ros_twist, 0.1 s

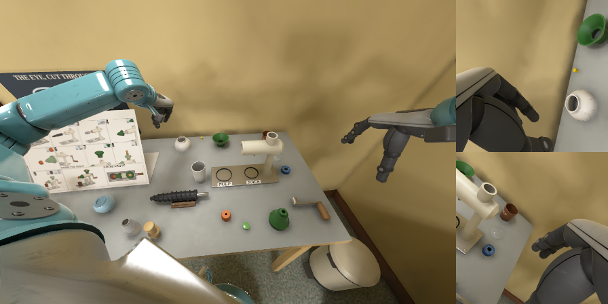R 487 -123 294, 0 0 -100, 87 49 0, 96, tips 15 -12 123, 21 106 124, 4 106 125. L 436 472 233, -4 39 -92, -100 -10 0, 14, tips 15 -27 125, 15 -67 125, 6 -44 75. Base. Camera 128 38 544, 63 33 -70, 46 -89 0

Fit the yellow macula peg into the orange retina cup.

right_twist: {linear: {x: 0.000, y: 0.000, z: 0.000}, angular: {x: 0.00, y: 0.00, z: 0.00}}
right_gripper: {position: 0.096}
right_thumb: {thumb_x: 0.000, thumb_y: 0.000, thumb_z: 0.000}
right_index: {index_x: 0.000, index_y: 0.000, index_z: 0.000}
right_middle: {middle_x: 0.000, middle_y: 0.000, middle_z: 0.000}
left_twist: {linear: {x: 0.030, y: -0.024, z: -0.001}, angular: {x: 0.00, y: 0.00, z: -0.09}}
left_gripper: {position: 0.014}
left_thumb: {thumb_x: 0.000, thumb_y: 0.000, thumb_z: 0.000}
left_index: {index_x: 0.000, index_y: 0.000, index_z: 0.000}
left_middle: {middle_x: 0.000, middle_y: 0.000, middle_z: 0.000}
cmd_vel: {linear: {x: 0.000, y: 0.000}, angular: {z: 0.00}}
